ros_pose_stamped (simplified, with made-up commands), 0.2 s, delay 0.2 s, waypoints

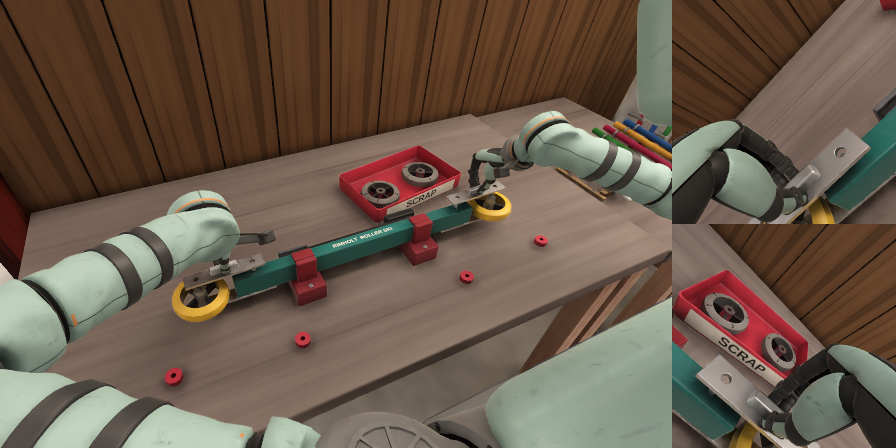R 533 -278 129, 6 1 -100, 100 -5 6, 7, tips 12 28 104, 17 47 106, 4 49 105. L 536 270 123, 0 -2 -100, -100 -3 0, 7, tips 13 -28 104, 17 -48 105, 4 -49 105. Base. Camera 40 282 636, 67 -31 -67, -41 -91 1
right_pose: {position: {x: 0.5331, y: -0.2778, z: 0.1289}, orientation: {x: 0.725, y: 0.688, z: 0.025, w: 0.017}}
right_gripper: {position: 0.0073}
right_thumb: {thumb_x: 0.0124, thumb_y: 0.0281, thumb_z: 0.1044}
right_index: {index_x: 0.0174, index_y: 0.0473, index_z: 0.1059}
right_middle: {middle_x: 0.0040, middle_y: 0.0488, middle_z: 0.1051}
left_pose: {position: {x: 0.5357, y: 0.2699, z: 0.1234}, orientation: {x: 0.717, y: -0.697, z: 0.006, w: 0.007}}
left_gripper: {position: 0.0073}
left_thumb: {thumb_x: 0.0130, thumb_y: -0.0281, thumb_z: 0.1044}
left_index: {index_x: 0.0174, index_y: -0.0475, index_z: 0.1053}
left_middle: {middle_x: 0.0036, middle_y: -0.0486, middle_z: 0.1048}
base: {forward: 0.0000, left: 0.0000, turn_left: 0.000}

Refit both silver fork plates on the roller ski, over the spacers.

right_pose: {position: {x: 0.5331, y: -0.2775, z: 0.1179}, orientation: {x: 0.725, y: 0.689, z: 0.021, w: 0.012}}
right_gripper: {position: 0.0000}
right_thumb: {thumb_x: 0.0137, thumb_y: 0.0420, thumb_z: 0.0995}
right_index: {index_x: 0.0167, index_y: 0.0364, index_z: 0.1018}
right_middle: {middle_x: 0.0036, middle_y: 0.0454, middle_z: 0.1035}
left_pose: {position: {x: 0.5359, y: 0.2704, z: 0.1178}, orientation: {x: 0.716, y: -0.698, z: 0.006, w: 0.006}}
left_gripper: {position: 0.0000}
left_thumb: {thumb_x: 0.0153, thumb_y: -0.0431, thumb_z: 0.0994}
left_index: {index_x: 0.0169, index_y: -0.0379, index_z: 0.1015}
left_middle: {middle_x: 0.0036, middle_y: -0.0455, middle_z: 0.1035}
base: {forward: 0.0002, left: -0.0002, turn_left: 0.000}
